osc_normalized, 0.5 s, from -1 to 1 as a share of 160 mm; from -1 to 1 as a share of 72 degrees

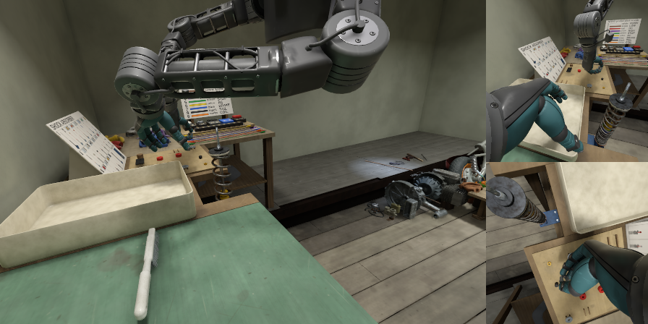R 390 -200 979, -61 -57 -55, 48 28 -83, 12, tips 15 31 125, 24 56 125, 6 59 126, -10 43 56. L 480 128 1032, -43 -25 -87, -51 86 0, 91, tips 15 6 124, 21 -99 125, 4 -100 125, -13 -99 121. Base. Camera 517 737 1182, -33 -88 -35, -93 37 -7

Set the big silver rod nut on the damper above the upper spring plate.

[-0.068, 0.175, 0.141, 0.103, 0.173, 0.360, 1.00, 0.000, 0.000, 0.000, 0.000, 0.000, 0.000, 0.000, 0.000, 0.000, 0.000, 0.000, 0.000, 0.000, 0.000, 0.000, 0.000, 0.000, 0.000, -0.89, 0.000, 0.000, 0.000, 0.000, 0.000, 0.000, 0.000, 0.000, 0.000, 0.000, 0.000, 0.000, 0.000, 0.000, 0.000]
